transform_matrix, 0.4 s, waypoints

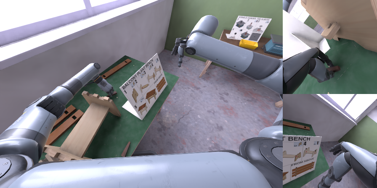R 629 -250 1101, 1 0 -100, 100 0 1, 96, tips 17 -13 122, 29 106 123, 6 107 125, -18 107 121. L 589 226 817, 10 -10 -99, 59 80 -2, 2, tips 15 -34 123, 25 -58 125, 6 -45 64, -13 -42 57. Base. Camera 125 -4 1442, 59 -3 -81, -6 -100 0
right matrix: -0.001 1.000 0.012 0.629 1.000 0.001 0.002 -0.250 0.002 0.012 -1.000 1.101; gripper: 0.096; thumb: 0.017 -0.013 0.122; index: 0.029 0.106 0.123; middle: 0.006 0.107 0.125; ring: -0.018 0.107 0.121
left matrix: -0.798 0.594 0.100 0.589 0.585 0.804 -0.103 0.226 -0.141 -0.024 -0.990 0.817; gripper: 0.002; thumb: 0.015 -0.034 0.123; index: 0.025 -0.058 0.125; middle: 0.006 -0.045 0.064; ring: -0.013 -0.042 0.057
base: 0.000 0.000 0.000

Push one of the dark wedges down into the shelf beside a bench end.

right matrix: -0.001 1.000 0.013 0.628 1.000 0.001 0.001 -0.250 0.001 0.013 -1.000 1.102; thumb: 0.018 -0.013 0.122; index: 0.029 0.105 0.124
left matrix: -0.799 0.594 0.093 0.587 0.584 0.803 -0.118 0.226 -0.144 -0.040 -0.989 0.898; gripper: 0.000; thumb: 0.020 -0.046 0.120; index: 0.024 -0.046 0.121; ring: -0.013 -0.043 0.056
